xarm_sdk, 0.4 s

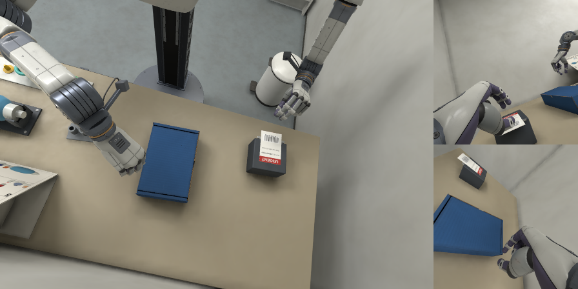R 616 76 960, 16 -6 -99, 36 93 0, 5, tips 15 32 124, 16 61 125, 6 44 74, -10 40 66, -22 39 60. L 333 480 937, 74 -38 -56, -61 -4 -79, 24, tips 15 -27 124, 24 -66 125, 6 -66 126, -10 -40 66, -21 -39 59. Camera 745 222 1612, -34 10 -93, -20 96 18
right.set_servo_cartesian([616.4, 76.2, 959.6, 180.0, 9.8, 159.0])
right.set_gripper_position(44)
right.move_thumb(15.3, 32.4, 124.2)
right.move_index(15.7, 61.1, 125.2)
right.move_middle(6.4, 43.6, 74.2)
right.move_ring(-9.7, 40.4, 66.0)
right.move_little(-21.5, 39.0, 59.7)
left.set_servo_cartesian([333.3, 479.8, 936.7, -125.2, -15.4, -106.8])
left.set_gripper_position(213)
left.move_thumb(15.2, -27.2, 124.5)
left.move_index(23.8, -66.2, 125.3)
left.move_middle(6.2, -66.3, 125.5)
left.move_ring(-9.9, -40.1, 66.0)
left.move_little(-21.4, -39.2, 59.3)

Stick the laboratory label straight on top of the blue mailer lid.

right.set_servo_cartesian([617.0, 76.8, 959.2, 180.0, 9.8, 159.0])
right.set_gripper_position(49)
right.move_thumb(15.4, 32.4, 124.2)
right.move_index(15.6, 61.6, 125.3)
right.move_middle(6.4, 43.5, 74.2)
right.move_ring(-9.7, 40.4, 66.1)
right.move_little(-21.3, 39.0, 59.8)
left.set_servo_cartesian([334.2, 480.1, 881.0, -125.2, -15.4, -106.8])
left.move_thumb(15.4, -27.2, 124.5)
left.move_index(23.5, -66.0, 125.7)
left.move_ring(-9.9, -40.3, 66.0)
left.move_little(-21.4, -39.2, 59.9)
